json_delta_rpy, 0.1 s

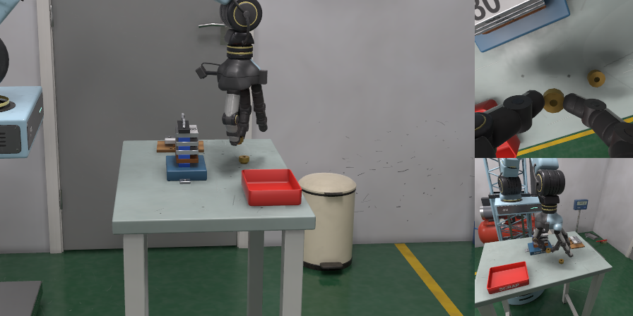R 624 105 91, -1 0 -100, 45 89 0, 19, tips 0 -22 176, 30 94 176, 0 20 177, -30 103 174. Camera 361 -1657 533, 14 95 -27, 99 -14 1

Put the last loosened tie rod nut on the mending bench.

{"arm": {"position": {"x": 5.2, "y": 1.3, "z": -10.3}, "rotation": {"roll": 0.1, "pitch": -0.1, "yaw": -8.1}, "grip": 0.03}}
